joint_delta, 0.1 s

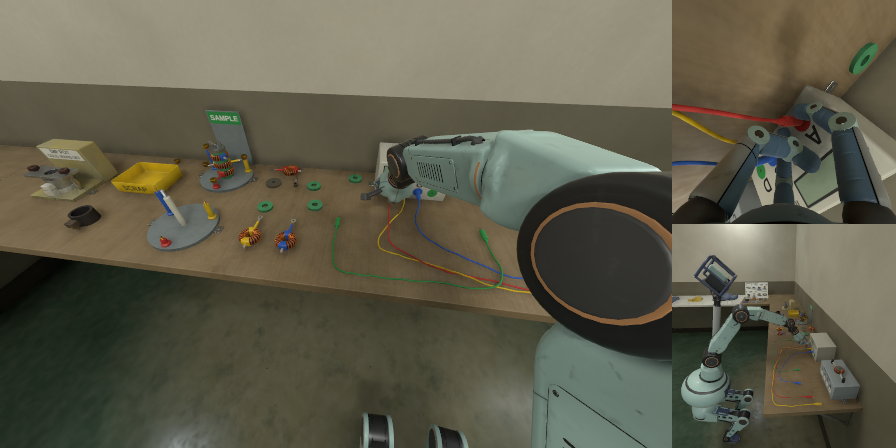R joints -16 19 83 -21 31 28, 674 144 853, 59 2 -81, 81 2 59, 31, tips 0 28 100, 19 10 147, -18 10 147. Torso joints 34. Base. Camera 100 223 1279, 70 11 -70, 15 -99 0

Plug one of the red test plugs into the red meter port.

R500503483540550465499t500500501i500500500m500499500 B500500500
